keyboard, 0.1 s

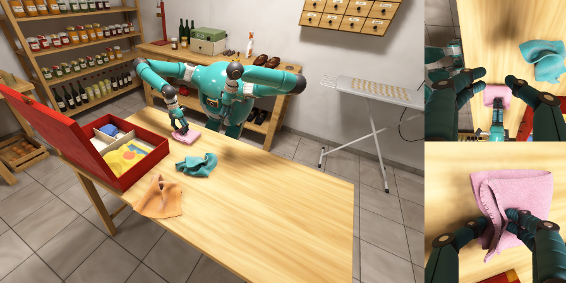R -145 690 933, 25 96 -15, 82 -29 -50, 27, tips 0 -21 146, 12 22 147, -12 23 147. L 87 516 822, -8 100 5, -50 0 -87, 28, tips 0 23 145, 12 -22 147, -12 -22 146. Base. Camera 714, 3 63 78, 100 -5 0

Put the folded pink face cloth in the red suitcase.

R> d1 s1 l1 x9 thumb 0 1 0 index 0 -1 0 middle 0 -1 0
